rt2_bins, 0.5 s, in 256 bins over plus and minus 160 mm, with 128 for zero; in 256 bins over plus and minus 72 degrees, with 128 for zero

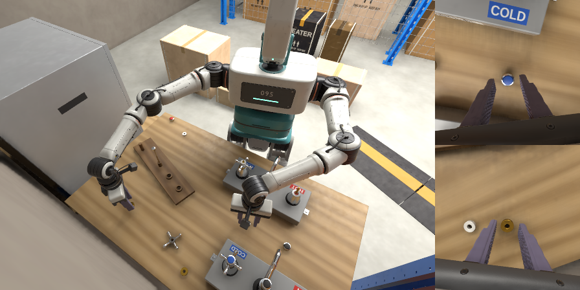R 593 -457 30, -1 1 -100, 76 65 0, 41. L 546 25 42, 0 0 -100, 5 -100 0, 45. Base. Camera 859 17 870, -60 -19 -78, -27 96 -3

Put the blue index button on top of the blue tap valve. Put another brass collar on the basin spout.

0 128 127 123 128 128 128 174 129 127 120 128 128 128 165 128 128 128
